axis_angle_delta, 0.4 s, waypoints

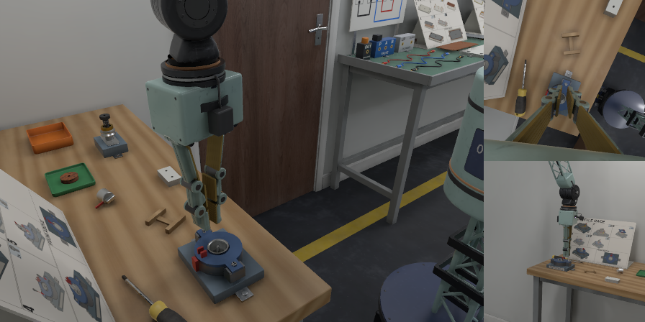R 821 -154 98, 0 0 -100, -97 -24 0, 14. Base. Camera 1042 317 487, -47 -74 -49, -84 54 -2

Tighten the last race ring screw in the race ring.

position: 0.1 -1.2 -0.1; rotation: 0.00 0.00 1.00 35.2
base: 0.0 0.0 0.0
